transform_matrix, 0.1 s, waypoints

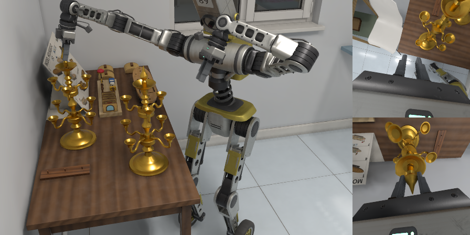R 480 -501 1206, 22 -12 -97, 50 87 1, 31. L 337 97 1208, 44 -19 -88, -63 -77 -15, 24. Base. Camera 1382 758 1743, -70 -52 -50, -59 81 -1
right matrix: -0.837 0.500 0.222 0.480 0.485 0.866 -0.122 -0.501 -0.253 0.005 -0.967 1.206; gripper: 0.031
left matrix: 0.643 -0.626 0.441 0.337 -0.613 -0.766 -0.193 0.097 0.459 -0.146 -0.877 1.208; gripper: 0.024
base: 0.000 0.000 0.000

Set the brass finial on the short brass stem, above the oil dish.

right matrix: -0.829 0.511 0.226 0.480 0.493 0.860 -0.133 -0.501 -0.262 0.001 -0.965 1.200; gripper: 0.000
left matrix: 0.645 -0.624 0.441 0.338 -0.611 -0.768 -0.193 0.096 0.458 -0.145 -0.877 1.208
